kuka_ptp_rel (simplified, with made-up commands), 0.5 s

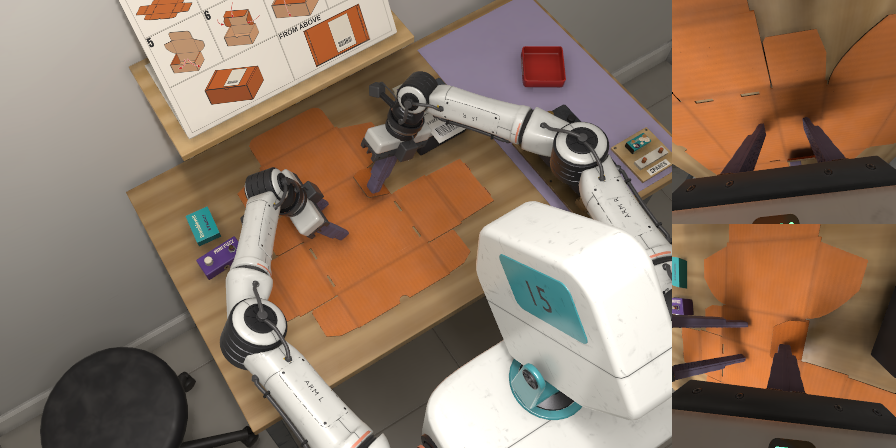R joints 90 16 -97 47 -66 74 -152, 616 -68 35, 0 37 -93, 1 -93 -37, 0. L joints 97 14 -118 52 -44 61 -66, 604 44 19, 0 -43 -90, 100 0 0, 70. Torso joints 297. Base. Camera -44 313 1341, 43 -18 -89, -51 -86 -7

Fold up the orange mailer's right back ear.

R: PTP_REL {A1 -0.09, A2 2.00, A3 0.59, A4 3.72, A5 1.15, A6 -1.69, A7 1.54}
L: PTP_REL {A1 -0.14, A2 -0.03, A3 -0.03, A4 -0.02, A5 -0.04, A6 -0.14, A7 -0.04}
SET_torso({t1 1.6})
